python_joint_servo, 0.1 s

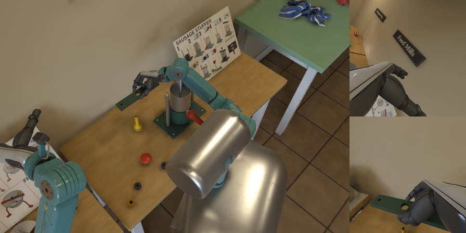R joints 19 42 17 114 57 -77 49, 520 -363 1027, 30 62 -73, 90 -43 0, 21, tips 15 22 124, 14 70 125, 6 45 63. L joints 100 21 -25 106 36 -101 123, 541 132 1467, 64 -76 -11, -75 -65 14, 96, tips 15 12 123, 21 -106 124, 4 -106 125. Torso joints 303. Base. Camera 44 336 2048, 23 -52 -82, -92 -40 0
right.servo_j([0.336, 0.734, 0.294, 1.989, 1.003, -1.338, 0.851])
right.gripper.move(0.021)
right.move_thumb(0.015, 0.022, 0.124)
right.move_index(0.014, 0.070, 0.125)
right.move_middle(0.006, 0.045, 0.063)
left.servo_j([1.740, 0.365, -0.429, 1.854, 0.633, -1.764, 2.146])
left.gripper.move(0.096)
left.move_thumb(0.015, 0.012, 0.123)
left.move_index(0.021, -0.106, 0.124)
left.move_middle(0.004, -0.106, 0.125)
torso.move(0.303)
base.move(0.000, 0.000, 0.000)

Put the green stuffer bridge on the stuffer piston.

right.servo_j([0.291, 0.810, 0.460, 1.967, 1.178, -1.409, 0.781])
right.gripper.move(0.006)
right.move_thumb(0.018, 0.045, 0.117)
right.move_index(0.018, 0.045, 0.118)
left.servo_j([1.740, 0.365, -0.429, 1.854, 0.633, -1.765, 2.146])
